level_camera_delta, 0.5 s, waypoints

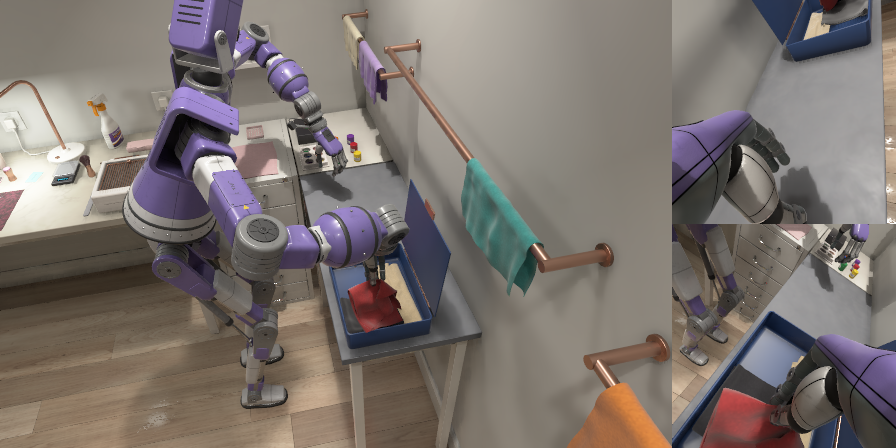R 35 883 809, -1 97 -26, -17 25 95, 0, tips 15 38 125, 22 52 126, 3 52 126, -12 47 122. L -85 919 1357, -11 99 8, -78 -13 61, 48, tips 15 -15 125, 21 -78 125, 4 -78 125, -12 -79 122. Base. Camera 1757, -4 65 76, 100 6 0

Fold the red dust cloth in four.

R499444526517505502500t501513497i498493498m500496498r500501500 L500500500500500500501t500500500i500500500m500500500r500500500 B500501500
